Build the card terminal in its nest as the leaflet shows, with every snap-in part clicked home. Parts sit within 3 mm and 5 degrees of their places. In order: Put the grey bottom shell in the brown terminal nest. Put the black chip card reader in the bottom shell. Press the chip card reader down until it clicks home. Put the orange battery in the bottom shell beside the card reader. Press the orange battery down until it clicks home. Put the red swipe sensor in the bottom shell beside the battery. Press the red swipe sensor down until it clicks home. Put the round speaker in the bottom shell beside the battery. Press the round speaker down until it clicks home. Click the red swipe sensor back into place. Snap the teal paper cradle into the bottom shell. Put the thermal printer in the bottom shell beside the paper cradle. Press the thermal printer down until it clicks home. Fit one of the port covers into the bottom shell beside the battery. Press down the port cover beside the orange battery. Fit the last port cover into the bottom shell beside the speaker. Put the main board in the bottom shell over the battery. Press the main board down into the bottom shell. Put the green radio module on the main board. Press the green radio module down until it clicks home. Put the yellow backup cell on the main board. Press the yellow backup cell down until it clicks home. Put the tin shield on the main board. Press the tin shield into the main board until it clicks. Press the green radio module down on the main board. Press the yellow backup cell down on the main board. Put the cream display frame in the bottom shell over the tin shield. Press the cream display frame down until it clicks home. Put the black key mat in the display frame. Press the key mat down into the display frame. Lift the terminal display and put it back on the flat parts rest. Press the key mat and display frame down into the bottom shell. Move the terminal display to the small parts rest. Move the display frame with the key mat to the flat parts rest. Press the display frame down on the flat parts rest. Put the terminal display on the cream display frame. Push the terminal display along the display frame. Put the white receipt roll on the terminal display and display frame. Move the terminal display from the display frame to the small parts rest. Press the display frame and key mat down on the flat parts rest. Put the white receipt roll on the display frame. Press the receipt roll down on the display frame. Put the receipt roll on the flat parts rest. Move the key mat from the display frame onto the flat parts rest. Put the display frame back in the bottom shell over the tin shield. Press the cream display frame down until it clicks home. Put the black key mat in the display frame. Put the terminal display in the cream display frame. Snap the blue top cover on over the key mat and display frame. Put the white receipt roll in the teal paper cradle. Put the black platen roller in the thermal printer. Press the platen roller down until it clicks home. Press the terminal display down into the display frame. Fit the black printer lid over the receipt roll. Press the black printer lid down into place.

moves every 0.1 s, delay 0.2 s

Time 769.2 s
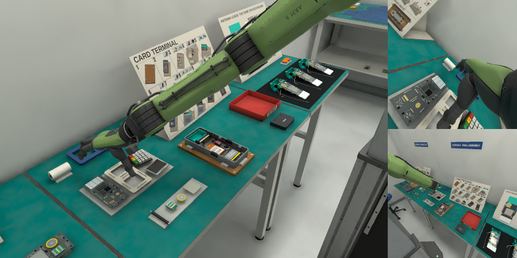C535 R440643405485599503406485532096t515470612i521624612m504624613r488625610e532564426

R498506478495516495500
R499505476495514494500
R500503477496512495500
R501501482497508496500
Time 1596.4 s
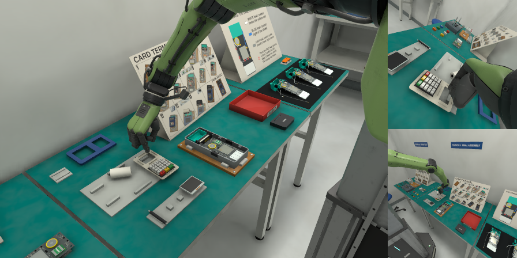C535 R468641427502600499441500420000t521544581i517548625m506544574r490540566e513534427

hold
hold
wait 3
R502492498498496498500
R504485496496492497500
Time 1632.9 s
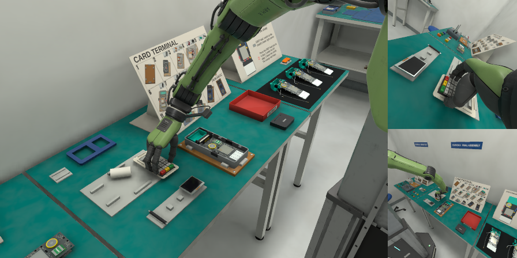C535 R480649419491599489438486422053t515514624i524582625m506582625r490541564e526544425

hold
R500500500500500500500
hold
Rr500500501
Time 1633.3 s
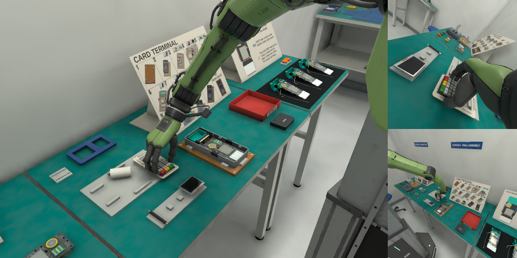C535 R480649419492599489438486423053t515513624i524582625m506582625r490541564e526544425

hold
R500500500
hold
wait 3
Rt500499500i499500500m500501500
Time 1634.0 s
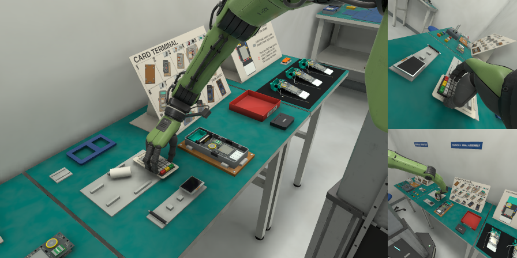C535 R480649420492599489438486423053t515513624i524581625m506582626r490541565e526543425

Rt500495500i500504500m500504500r500500501
Rt500491500i500509500m500509500
Rt500489500i500510500m500510500
Rt500491500
Rt500496500
Rt500499500
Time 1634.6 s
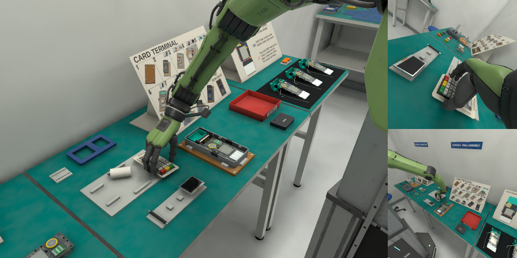C535 R480649420492599489438486423070t515505624i524589626m506590626r490541566e526543425

hold
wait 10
R500498500
R500497500
hold
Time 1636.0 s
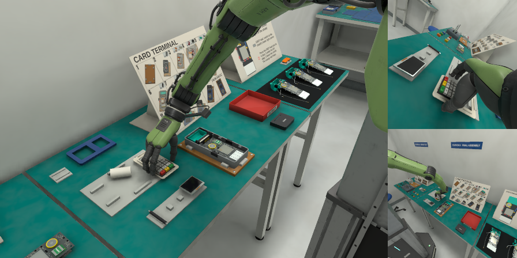C535 R480649419492599489438486423076t515501624i524592626m506592625r490541566e526543425

hold
hold
R501500500499500501500
R502501499498501502500
R502502499497501502500
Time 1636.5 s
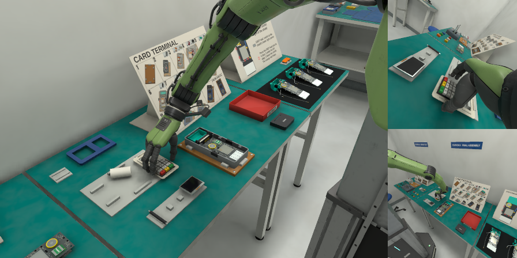C535 R479648420492599489438486422076t515501624i524592626m506592625r490541566e526543425

R502502498497502503500
R502502499498501502500
hold
hold
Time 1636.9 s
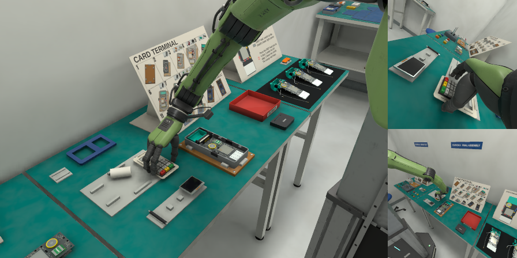C535 R480649419488598485437481424076t515501624i524592626m506592625r490541566e527546424

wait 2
R500500500
R500501500
R500502500
R500503500
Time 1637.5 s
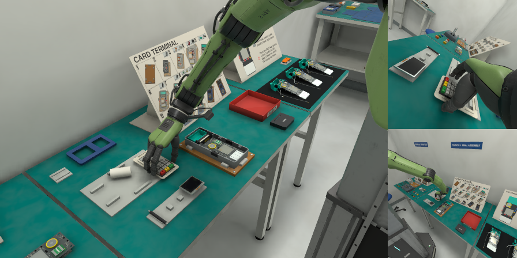C535 R480649419488598485438481424076t515501624i524592626m506592625r490541566e528546424

R500500500
hold
hold
hold
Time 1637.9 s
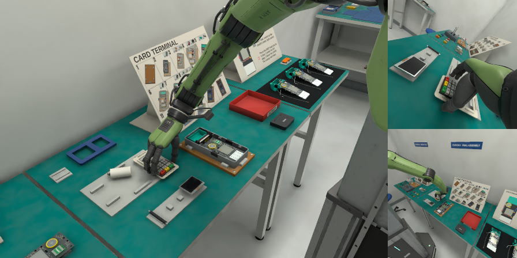C535 R480650419489598485438481424076t515501624i524592626m506592625r490541566e527547424

Rt500501500
hold
hold
R500499499
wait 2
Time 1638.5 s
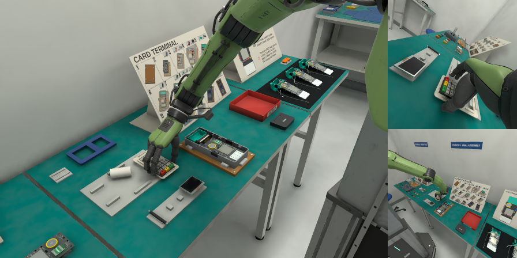C535 R480650419489598484438481424076t515501624i524592626m506592625r490541566e527547424

hold
Rt500506500i500496500m500495500
hold
Rt500505500i500496500m500495500
Rt500505500i500495500m500495500
hold
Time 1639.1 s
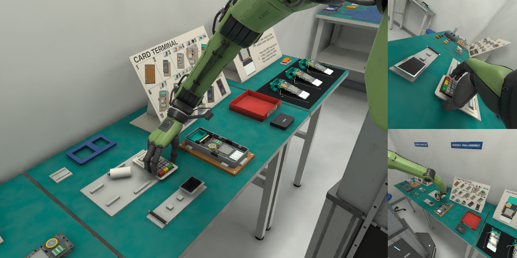C535 R480650419488598484438481424067t515506624i524588625m506588626r490541566e527547424

Rt500504500i500499500m500499499
Rt500509500i500498500m500497499r500500498
Rt500513499i500495500m500495499r500500497
Rm500494499r500500497
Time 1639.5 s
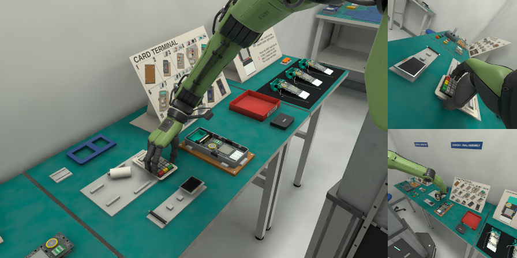C535 R480650419488598484438481424063t515508624i524586625m506586625r490541566e527547424

Rt501513499i499493500m500492499r500500497
Rt501513499i499492500r500500497
Rr500500497
Rr500501497
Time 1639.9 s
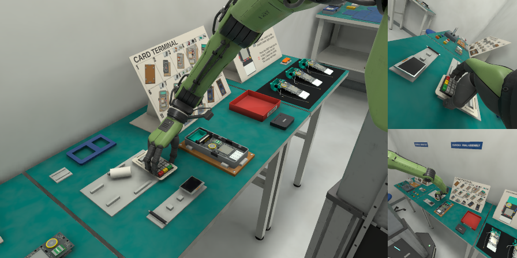C535 R480650419488598484438481424060t515510624i523586625m506586625r490541561e527547424

Rr500501497
hold
Rr500501498
hold
Rr500501499
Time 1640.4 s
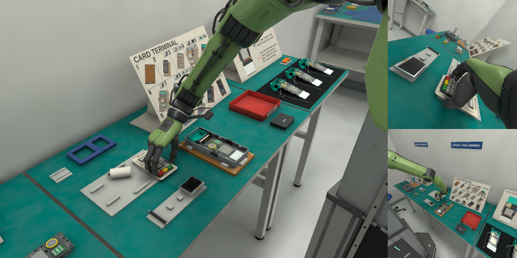C535 R480650419488598484438481424060t515510624i523585626m506585625r490542557e527547424

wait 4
Rt500507500i500496500m500496500
Rt500501500i500499500m500499500
Rt500499500i500501500m500501500
Rt500498500i500502500m500502500
hold
hold
hold
Rt500499500i500499500r500498504
R500501500r500497506
R500502500r500498507
R501502500r500500505
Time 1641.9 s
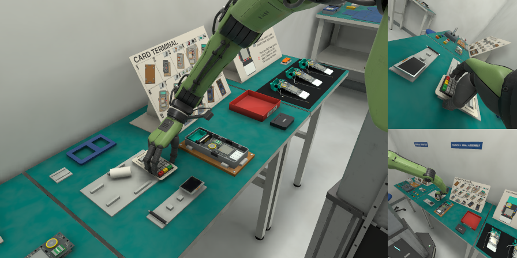C535 R480650419488598484438481424065t515507624i524587626m506588625r490542557e527547424

R500500500
hold
hold
hold
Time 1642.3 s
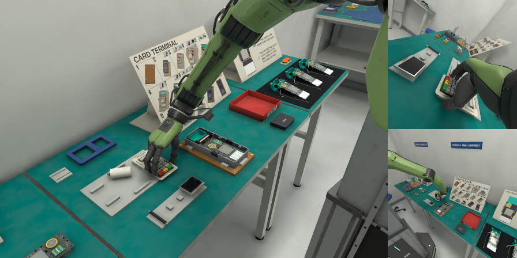C535 R480650419488598485438481424065t515507624i524587625m506588625r490541564e527547424

hold
Rt500501500r500500502
Rt500506500i500498500m500498500r500500501
Rt500510500i500496500m500495500r500500498
Rt500514499i500493500m500493499
Rr500500497
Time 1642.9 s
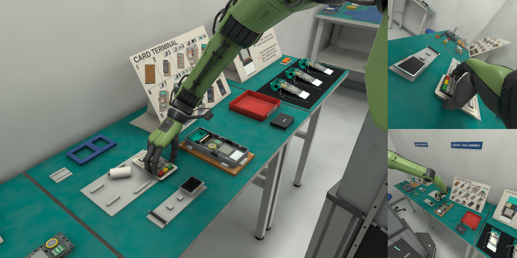C535 R480650419488598485438481424063t515509624i524587625m506587625r490541566e527547424

Rt501513499i499492500m500493499r500500497
Rt501513499r500500497
Rr500500497
Rr500501497
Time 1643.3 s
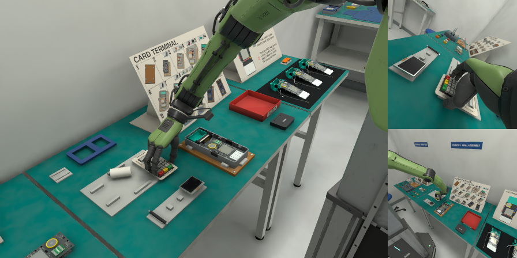C535 R480650419488598485438481424061t515510624i524585626m507586625r490541561e527547424

Rr500501497
hold
Rr500501498
hold
Rr499501499
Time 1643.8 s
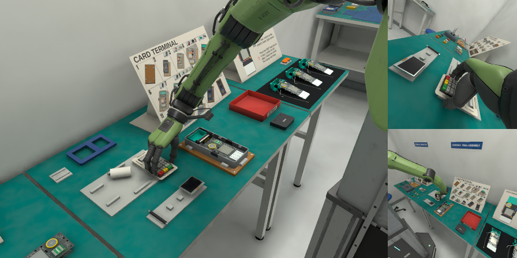C535 R480650419488598485438481424061t515510624i523585626m507586625r490542557e527547424

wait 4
Ri500493500
Rt502519498i500490499m499491499
Rt502521498m499490499
Rt502522497i499489499m499489498
hold
Rm500490499
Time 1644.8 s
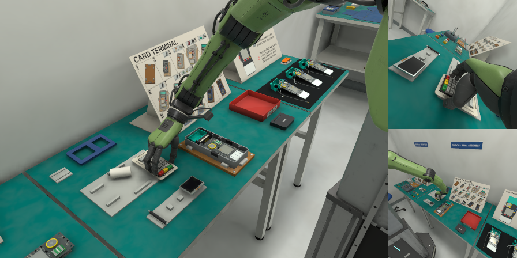C535 R480650419488598485438481424060t515510624i524585625m506585625r489543556e527547424

hold
Rt501521498
hold
Rt501519498i499490500m500491499
hold
Rt501518498i500491500
Rt501519498i500490500
Rt501521498m500490499
hold
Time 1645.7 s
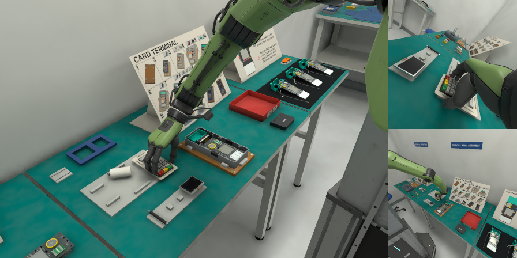C535 R480650419488598485438481424060t515510624i524585625m506585625r489543556e527547424

Rt501522497i499489499
Rt501525496i499487499m499488498
Rt501528495i499486498m499486497
Rt502529495
Ri499485499
Rt502528495i499486499m500487498
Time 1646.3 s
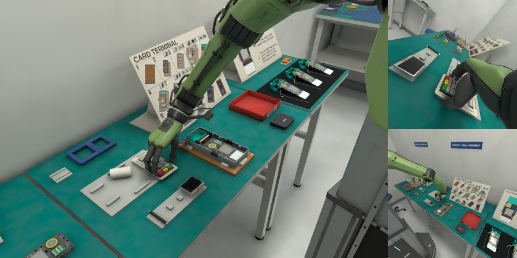C535 R480650419488598485438481424059t515510624i524585625m506585625r489543556e527547424

Rt501527496i499487499m500488498
Rt501525496
Rt501524496i499488499m500489498
Rt501523497
Rt501522497i499489499m500490498
hold
Ri499489500m500490499
Rt501523497
Ri499488500m500489499
Rt501526496i499486499m499487498
Rt502528496m499486498
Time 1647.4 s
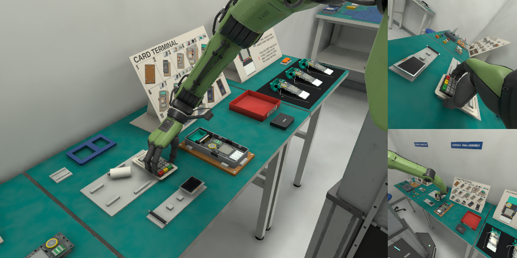C535 R480650419488598485438481424060t515510624i524585625m507585625r489543556e527547424

Ri499485499
Ri499486499
Rt502527496m500487498
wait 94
Rt503527496i498486499
hold
hold
hold
hold
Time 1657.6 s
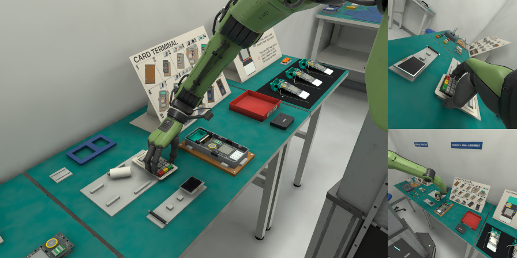C535 R480650419488598485438481424059t516510624i523585626m506585625r489543556e527547424

hold
hold
hold
hold
hold
hold
hold
Rt501527496
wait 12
Rt500527496i500486499
hold
hold
hold
hold
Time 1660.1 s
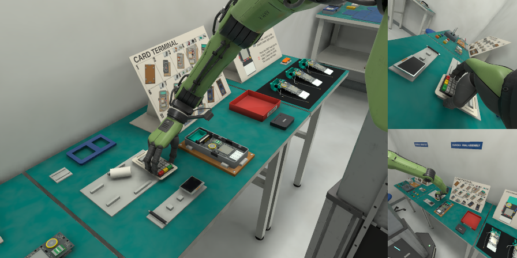C535 R480650419488598485438481424059t515510624i524585626m506585625r489543556e527547424

hold
hold
hold
hold
hold
hold
hold
hold
Rt502526496
hold
hold
hold
hold
hold
hold
hold
hold
hold
hold
hold
hold
hold
hold
hold
Rt503526496
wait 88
Rt501526496i498486499
hold
hold
hold
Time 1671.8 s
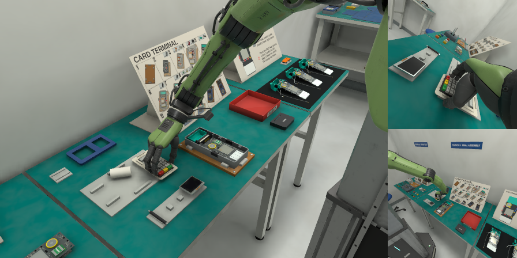C535 R480650419488598485438481424059t515510624i523585626m506585625r489543556e527547424

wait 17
Rt501527495m500487497
hold
hold
hold
Rt501525496i499487499m500488498
Rt501524497
Rt500523497i499488499m500489498
Rt500522497i499489499m500490498
Rt500521497
hold
Rt501522497
Rt501523497m500489498
Rt501524497i499488499
hold
hold
hold
hold
hold
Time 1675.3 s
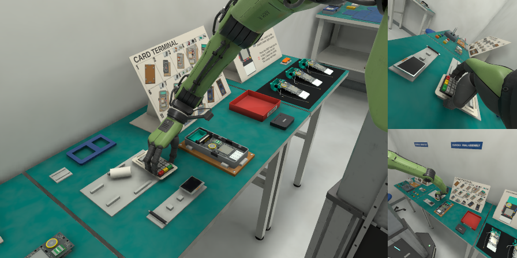C535 R480650419488598485438481424059t515510624i523585625m507585625r489543556e527547424

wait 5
Rt502525496
hold
hold
hold
hold
Rt502523497
hold
hold
Rt502522497i500489499
hold
hold
hold
Ri499489500m499490499
Rt501521498
hold
Rt501523497m500489498
Rt501526496i499487499m500488498
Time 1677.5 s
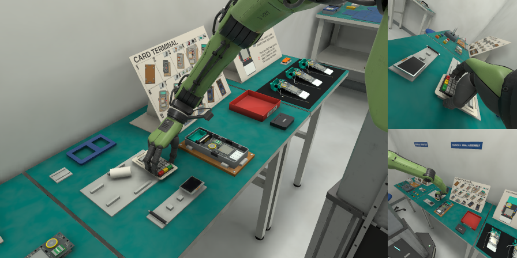C535 R480650419488598485438481424060t515510624i524585625m506585625r489543556e527547424

Rt502528495i499486499m500487497
Rt502529495i499485499m500486497
hold
Rt502527496i499486499m499487498
Rt502526496i499487499
Rt502525496m499488498
Rt502524496i499488499m500489498
hold
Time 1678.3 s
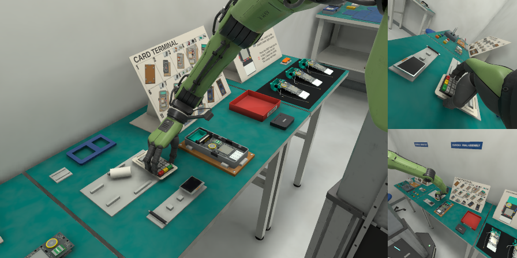C535 R480650419488598485438481424059t515510624i524585625m506585625r489543556e527547424

Rt501523497
Rt501522497i499489499m500490498
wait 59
Rt500521498i500489500m500490499
hold
hold
Rt501526496i499487499m499488498
Rt502528495i499486499m499486498
Rt502529495
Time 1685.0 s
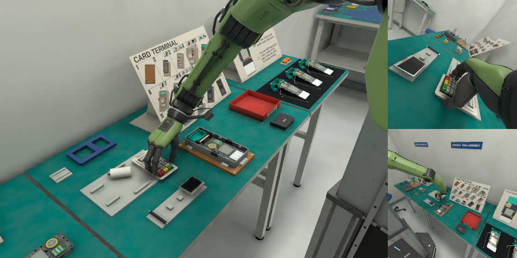C535 R480650419488598485438481424060t514510624i524585626m507585625r489543556e527547424

hold
Rt502528495
Rt502527496
hold
Rt502525496i498487499m500488498
Rt502524496i498488499
Ri499488499
Rt502523497m499489498
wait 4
Rt503524496
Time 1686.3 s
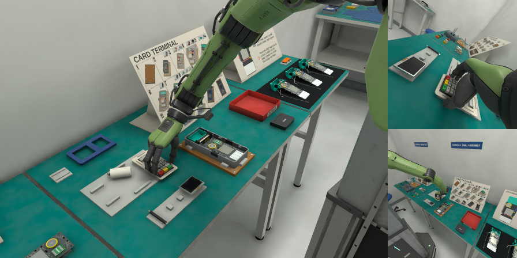C535 R480650419488598485438481424059t515510624i524584625m506585625r489543556e527547424

hold
Rt502525496m500488498
Rt502526496i499487499
hold
hold
Rt501524496
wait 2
Rt501523497i499488499m500489498
Rt501522497i499489499m500490498
hold
Rt501521498m500490499
Ri499490500
Rm500491499
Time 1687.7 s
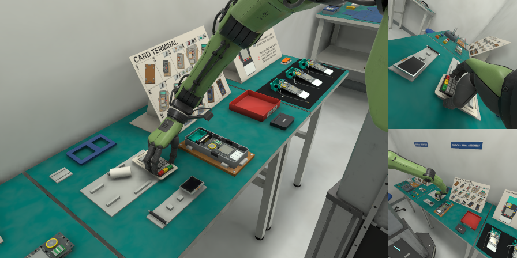C535 R480650419488598485438481424060t515510624i524585625m507585625r489543556e527547424

Rt501523497i499489499m500490498
Rt502527496i499486499m499487498
Rt502528495i499485499
Ri499486499
Rm500487498
hold
Rt501526496i499487499m500488498
Rt501524496
Rt501523497i499488499m500489498
Rt501522497i499489499m500490498
Rt501521497
hold
Rm500490499
hold
hold
Rt501523497m500489498
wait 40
Rt500523497i500489500
hold
hold
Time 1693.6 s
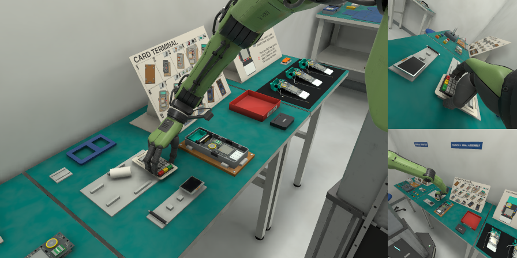C535 R480650419488598485438481424059t515510624i523585625m507585625r489543556e527547424

Rt501524496i499488499
Rt501525496i499487499m499488498
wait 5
Rt502524496i499488499
hold
hold
Rt502523497i499489499m500489498
hold
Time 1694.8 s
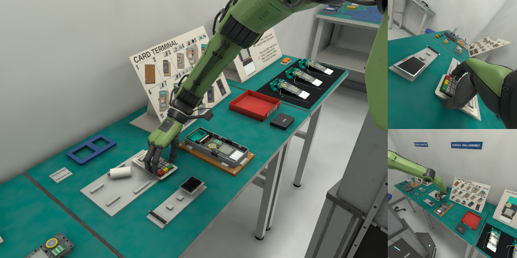C535 R480650419488598485438481424059t515510624i524585625m506585625r489543556e527547424

Rt502521498m500490499
Rt502520498i499490500
Rm499491499
Rt502522498m499490499
Rt502526496i499487499m499488498
Rt502528496i499485499m500486498
Rt502528495
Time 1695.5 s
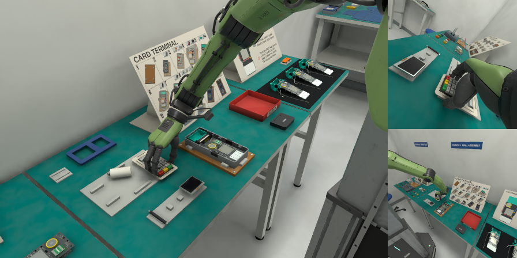C535 R480650419488598485438481424059t515510624i524585626m506585625r489543556e527547424

Rt502529495
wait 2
Rt502527496i499486499m500487498
hold
Rt502525496i499487499m499488498
Rt502524496i499488499
Rm500489498
Rm500489498
hold
Rt501523497
hold
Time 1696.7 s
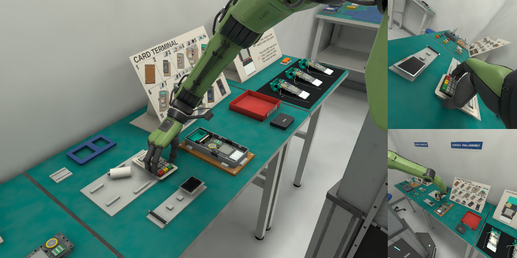C535 R480650419488598485438481424059t515510624i523585625m506585625r489543556e527547424

hold
Rt501522497i499489499m500490498
hold
Rt501523497
Rm500489498
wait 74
Rt500523497
hold
hold
hold
hold
hold
hold
hold
hold
hold
hold
hold
hold
hold
hold
Rt502524497i500488500
hold
hold
Rt502526496i499487499m499488498
Rt502527495m499487498
hold
